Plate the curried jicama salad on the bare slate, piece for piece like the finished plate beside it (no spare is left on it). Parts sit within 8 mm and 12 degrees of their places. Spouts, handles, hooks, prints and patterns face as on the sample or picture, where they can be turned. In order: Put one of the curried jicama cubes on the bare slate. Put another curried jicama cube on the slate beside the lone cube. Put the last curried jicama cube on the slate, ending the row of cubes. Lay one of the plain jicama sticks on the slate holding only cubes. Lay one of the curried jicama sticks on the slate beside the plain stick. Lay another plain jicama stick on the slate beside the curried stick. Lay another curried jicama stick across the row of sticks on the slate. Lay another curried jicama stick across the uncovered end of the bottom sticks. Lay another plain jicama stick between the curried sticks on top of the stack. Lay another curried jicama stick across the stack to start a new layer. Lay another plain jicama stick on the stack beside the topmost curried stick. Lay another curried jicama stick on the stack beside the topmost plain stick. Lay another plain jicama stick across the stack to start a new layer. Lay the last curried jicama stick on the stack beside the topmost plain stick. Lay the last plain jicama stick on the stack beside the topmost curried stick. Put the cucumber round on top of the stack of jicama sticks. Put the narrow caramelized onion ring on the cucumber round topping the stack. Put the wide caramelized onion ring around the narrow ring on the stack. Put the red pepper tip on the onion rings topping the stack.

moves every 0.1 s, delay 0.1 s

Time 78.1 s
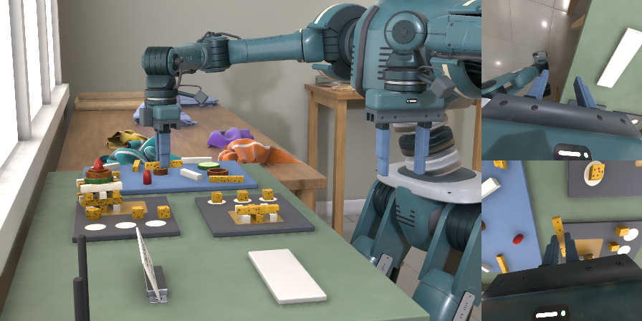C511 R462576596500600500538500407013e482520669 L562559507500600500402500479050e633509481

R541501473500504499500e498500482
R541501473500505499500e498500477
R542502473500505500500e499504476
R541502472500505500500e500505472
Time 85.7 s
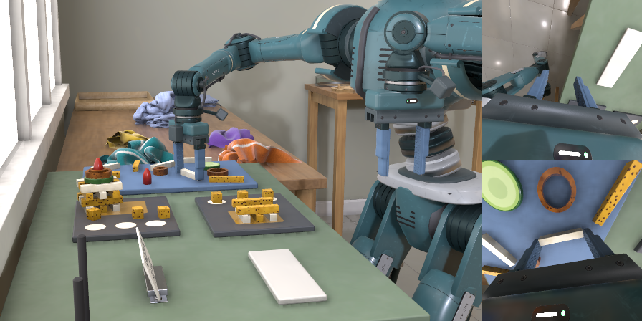C511 R468591642500600500558500418080e500521708 L562559507500600500402500479050e633509481

R500500500500500500497
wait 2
R500494500
R500484500500500500497e501493502
R504477492500496500500e497492497
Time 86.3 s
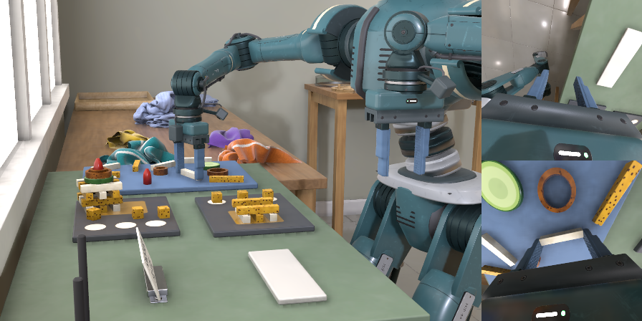C511 R468589642500600500558500418078e500520709 L562559507500600500402500479050e633509481

R511477477500489500500e490493489
R517482463500484500500e483498479
R521488455500482500500
R522494452500482500500
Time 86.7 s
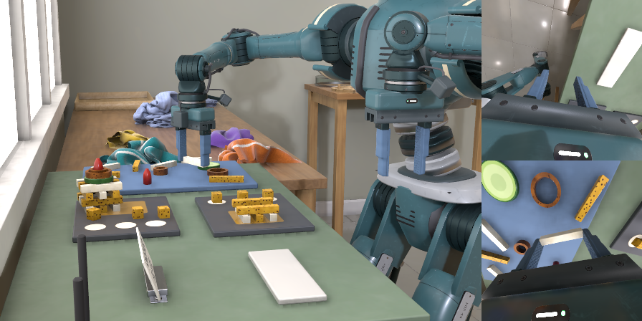C511 R473581631500600500571500429077e494519701 L562559507500600500402500479050e633509481

R522497452500482500500
R522498453500482500500
R523498453500482499500
R523498452499482499500
